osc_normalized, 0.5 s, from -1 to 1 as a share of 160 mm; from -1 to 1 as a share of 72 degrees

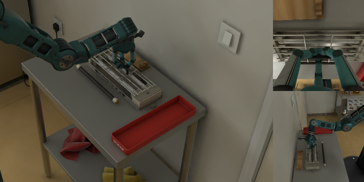R 579 -144 70, 0 0 -100, -74 -68 0, 0, tips 0 -7 149, 5 3 148, -6 3 149. Base. Camera -585 -932 1228, 63 39 -68, 55 -83 4

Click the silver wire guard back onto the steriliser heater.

[0.001, 0.001, 0.040, 0.000, 0.000, 0.000, 1.00, 0.000, -0.059, 0.043, 0.065, 0.037, 0.063, -0.069, 0.038, 0.066, 0.000, 0.000, 0.000]
